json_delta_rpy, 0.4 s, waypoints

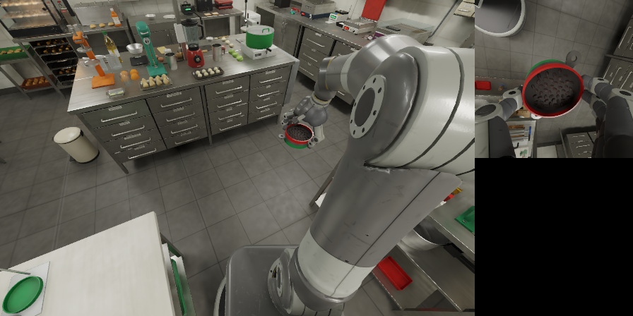R 568 -108 1187, 22 4 -97, 82 54 21, 104, tips 0 -65 176, 30 56 178, 0 62 178, -30 98 175. Base. Camera 17 155 1689, 64 -1 -77, -1 -100 0

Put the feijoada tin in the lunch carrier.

{"arm": {"position": {"x": -0.4, "y": 1.1, "z": 0.3}, "rotation": {"roll": 0.0, "pitch": -0.4, "yaw": -0.5}, "grip": 0.59, "thumb": {"thumb_x": 0.0, "thumb_y": 35.3, "thumb_z": -3.9}, "index": {"index_x": 0.0, "index_y": -27.8, "index_z": -3.0}, "middle": {"middle_x": 0.0, "middle_y": -28.9, "middle_z": -1.9}, "ring": {"ring_x": 0.0, "ring_y": -0.1, "ring_z": 0.1}}, "base": {"forward": 18.4, "left": 1.7, "turn_left": 11.2}}
